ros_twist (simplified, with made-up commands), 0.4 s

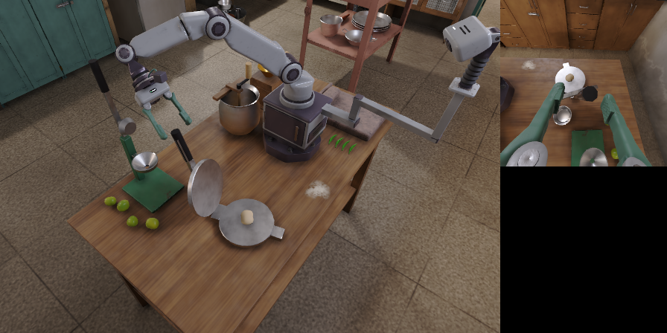R 470 -103 349, 7 74 -67, 97 -21 -12, 62. Camera 869 465 924, -53 -41 -74, -62 79 0

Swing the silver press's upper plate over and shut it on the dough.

twist: {linear: {x: 0.021, y: 0.059, z: -0.096}, angular: {x: 0.00, y: 0.00, z: 0.00}}
gripper: {position: 0.050}
